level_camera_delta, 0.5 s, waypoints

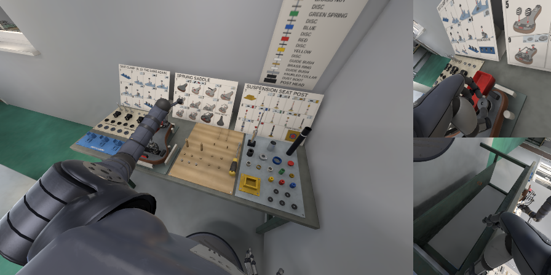R 233 746 -11, 52 30 80, -86 22 47, 96, tips 15 -12 123, 21 106 124, 4 106 125, -13 107 122, -28 104 102. L -260 584 629, 0 100 0, 64 0 -77, 11, tips 17 -28 107, 18 -64 108, 7 -45 63, -10 -44 56, -22 -42 51. Head 32 49. Camera 1448, 0 75 66, 100 0 0

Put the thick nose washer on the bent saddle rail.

R500500500t500500500r500500500 L500509500500500500497t499499499i500503499m500500500r500500500l500500500
